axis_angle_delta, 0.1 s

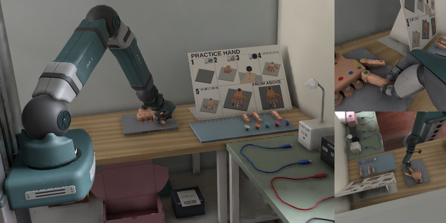R 415 572 32, -18 50 -84, 94 34 0, 3, tips 16 35 124, 16 62 125, 6 45 63. Base. Camera 216 -954 591, 14 94 -32, 98 -17 -6

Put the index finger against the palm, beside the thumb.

position: 0.0 0.0 0.0; rotation: 0.18 0.59 0.78 0.1; gripper: 0.3; thumb: -0.1 -0.1 0.0; index: 0.0 0.1 0.0; middle: 0.0 0.0 0.0
